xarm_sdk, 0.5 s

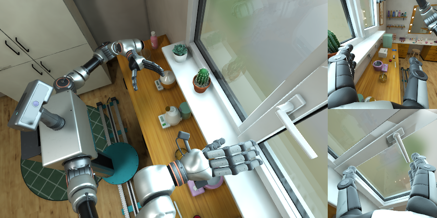R 645 -420 836, 100 5 -4, 6 -46 89, 126, tips 0 -75 145, 23 74 147, 0 74 147, -23 74 147. L 525 37 584, 21 -98 -7, -98 -20 -9, 126, tips 0 76 145, 23 -74 147, 0 -74 147, -23 -74 147. Base. Camera 464 -463 1322, 9 40 -91, 94 -35 -6
right.set_servo_cartesian([645.5, -419.7, 835.5, 92.6, -27.5, 91.7])
right.set_gripper_position(850)
right.move_thumb(0.0, -75.4, 145.1)
right.move_index(23.0, 73.7, 146.7)
right.move_middle(0.0, 73.7, 146.7)
right.move_ring(-23.0, 73.7, 146.7)
left.set_servo_cartesian([524.7, 37.3, 583.6, -128.0, -83.6, -130.1])
left.set_gripper_position(850)
left.move_thumb(0.0, 75.8, 144.9)
left.move_index(23.0, -74.1, 146.5)
left.move_middle(0.0, -74.1, 146.5)
left.move_ring(-23.0, -74.1, 146.5)
base.move(0.0, 0.0, 0.0)

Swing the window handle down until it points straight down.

right.set_servo_cartesian([693.6, -427.8, 883.3, 89.9, -20.2, 90.2])
right.move_thumb(0.0, -75.3, 145.1)
right.move_middle(0.0, 73.6, 146.8)
right.move_ring(-23.0, 73.6, 146.8)
left.set_servo_cartesian([525.1, 37.2, 583.8, -128.0, -83.5, -130.2])
base.move(0.0, 0.2, 0.0)
